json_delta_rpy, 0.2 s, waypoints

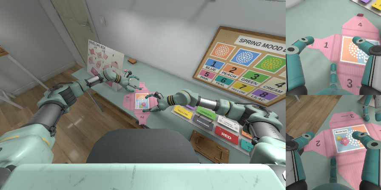R 438 -38 62, 14 79 -60, 80 -44 -40, 104, tips 0 -60 147, 52 30 147, -52 30 147. L 624 49 61, 14 -79 -60, -80 -45 40, 105, tips 0 60 147, 52 -30 146, -52 -30 146. Base. Head 0 52. Camera 102 -1 620, 61 0 -79, 0 -100 0

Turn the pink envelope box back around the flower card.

{"right": {"position": {"x": 3.3, "y": 4.5, "z": -4.4}, "grip": 0.74, "index": {"index_x": 0.3, "index_y": 0.1, "index_z": 0.0}, "middle": {"middle_x": -0.6, "middle_y": -0.2, "middle_z": 0.0}}, "left": {"position": {"x": -4.5, "y": -4.2, "z": -3.7}, "rotation": {"roll": 0.0, "pitch": -0.1, "yaw": 0.0}, "thumb": {"thumb_x": 0.0, "thumb_y": -0.6, "thumb_z": 0.7}, "index": {"index_x": 0.3, "index_y": -0.2, "index_z": 0.0}, "middle": {"middle_x": -0.6, "middle_y": -0.5, "middle_z": 0.2}}, "head": {"pan": -0.2, "tilt": 0.0}}
